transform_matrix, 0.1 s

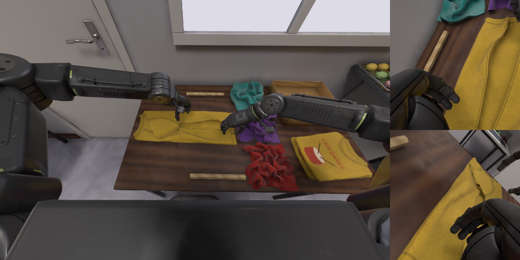R 420 -162 815, 0 1 -100, 6 100 1, 50, tips 12 8 104, 18 70 105, 3 71 105, -10 71 102, -23 73 92. L 479 54 862, -12 8 -99, -82 56 14, 50, tips 12 -8 105, 18 -71 105, 4 -71 105, -11 -71 102, -23 -73 92. Base. Head 0 58. Camera 123 0 1310, 53 0 -85, 0 -100 0
right matrix: -0.998 0.059 0.004 0.420 0.059 0.998 0.014 -0.162 -0.003 0.015 -1.000 0.815; gripper: 0.050; thumb: 0.012 0.008 0.104; index: 0.018 0.070 0.105; middle: 0.003 0.071 0.105; ring: -0.010 0.071 0.102; little: -0.023 0.073 0.092
left matrix: -0.564 -0.817 -0.116 0.479 -0.826 0.559 0.079 0.054 0.000 0.141 -0.990 0.862; gripper: 0.050; thumb: 0.012 -0.008 0.105; index: 0.018 -0.071 0.105; middle: 0.004 -0.071 0.105; ring: -0.011 -0.071 0.102; little: -0.023 -0.073 0.092
base: 0.000 0.000 0.000
head: 0.002 1.011

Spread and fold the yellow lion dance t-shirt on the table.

right matrix: -0.999 0.052 0.003 0.420 0.053 0.998 0.024 -0.161 -0.002 0.024 -1.000 0.812; middle: 0.004 0.071 0.105
left matrix: -0.711 -0.700 -0.059 0.501 -0.703 0.708 0.066 0.017 -0.004 0.089 -0.996 0.862; little: -0.023 -0.072 0.092
head: 0.003 1.010
